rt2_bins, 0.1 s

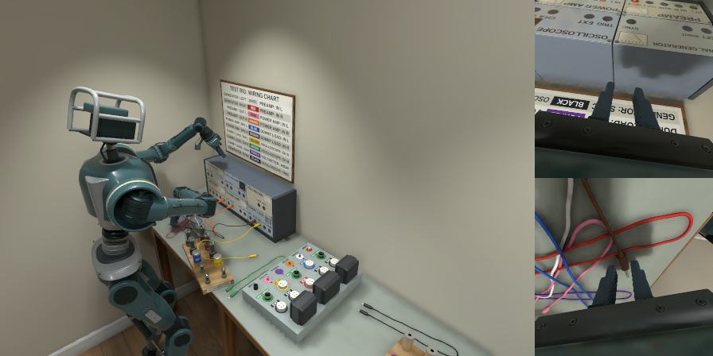R 247 228 831, -22 32 -92, -82 -57 0, 22. L 566 272 1128, 50 0 -87, -2 100 -1, 29. Base. Camera -38 -1251 1779, 45 78 -44, 86 -51 -2

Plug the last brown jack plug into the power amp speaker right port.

0 128 128 124 128 128 128 205 128 128 128 128 128 128 189 128 128 128
